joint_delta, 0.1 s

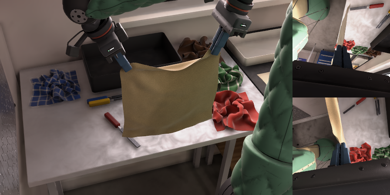R joints 116 10 -75 106 -60 80 1, 474 257 374, -7 34 -94, 98 20 0, 2. L joints 163 -15 115 120 36 91 26, 423 502 374, 10 -43 -90, 98 21 1, 2. Torso joints 549. Camera -356 519 943, 75 -7 -66, -9 -100 0

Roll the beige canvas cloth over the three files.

R497521507544503484523499 L531499512534488497504498
